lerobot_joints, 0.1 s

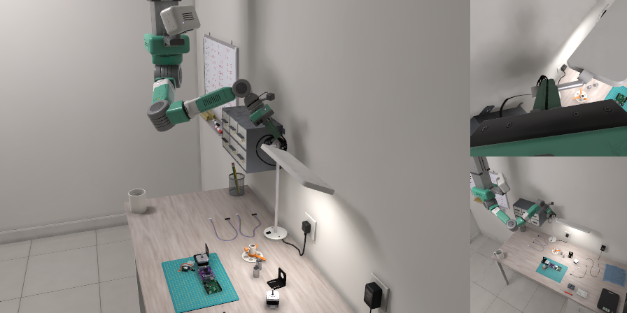R joints 22 72 -69 98 -120 75 20, 577 296 462, 43 48 -77, 74 -67 0, 2. Torso joints 285. Base. Camera 2054 -397 1008, -88 31 -36, 33 94 0
{"j1.pos": 22.4, "j2.pos": 72.2, "j3.pos": -69.1, "j4.pos": 97.8, "j5.pos": -120.1, "j6.pos": 74.5, "j7.pos": 20.4, "grip.pos": 2, "t1.pos": 285.4, "forward.pos": 0.0, "left.pos": 0.0, "turn_left.pos": 0.0}

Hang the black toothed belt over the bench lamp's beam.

{"j1.pos": 23.0, "j2.pos": 71.5, "j3.pos": -69.7, "j4.pos": 97.7, "j5.pos": -120.6, "j6.pos": 73.8, "j7.pos": 19.8, "grip.pos": 3, "t1.pos": 285.4, "forward.pos": 0.1, "left.pos": 0.0, "turn_left.pos": 0.0}
